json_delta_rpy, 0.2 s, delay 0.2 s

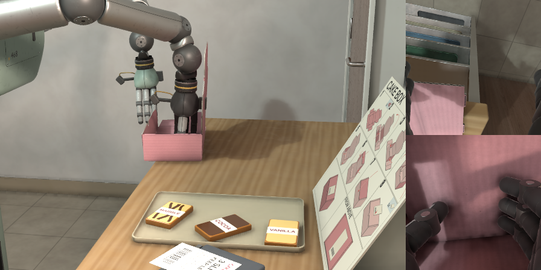R 591 -35 22, -7 1 -100, -10 99 2, 53, tips 0 -36 145, 23 34 147, 0 34 147, -23 34 146. L 424 243 27, 8 2 -100, -14 99 1, 126, tips 0 76 145, 23 -74 146, 0 -74 147, -23 -74 147. Base. Camera 915 -1470 508, -18 94 -30, 98 18 -2

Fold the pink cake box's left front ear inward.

{"right": {"position": {"x": 0.4, "y": -0.8, "z": -0.3}}, "left": {"position": {"x": 23.0, "y": -7.2, "z": 0.6}}}
